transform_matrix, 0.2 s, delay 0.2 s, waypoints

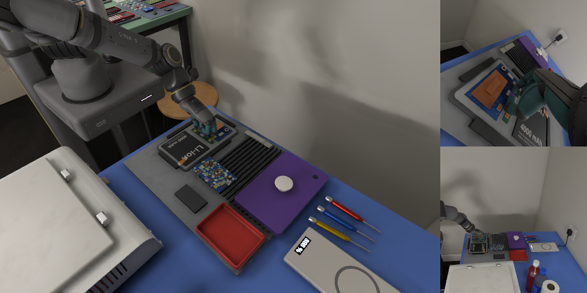R 416 125 13, 0 0 -100, 100 -4 0, 2, tips 14 28 89, 16 47 91, 6 37 55. Base. Camera 807 -229 501, -48 51 -71, 75 67 -3
matrix: 0.036 0.999 -0.003 0.416 0.999 -0.036 0.002 0.125 0.001 -0.003 -1.000 0.013; gripper: 0.002; thumb: 0.014 0.028 0.089; index: 0.016 0.047 0.091; middle: 0.006 0.037 0.055
base: 0.000 0.000 0.000

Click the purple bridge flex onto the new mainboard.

matrix: 0.037 0.999 -0.002 0.415 0.999 -0.037 0.001 0.126 0.001 -0.002 -1.000 0.014; thumb: 0.014 0.027 0.088; index: 0.016 0.048 0.090; middle: 0.005 0.037 0.055
base: 0.000 0.000 -0.001
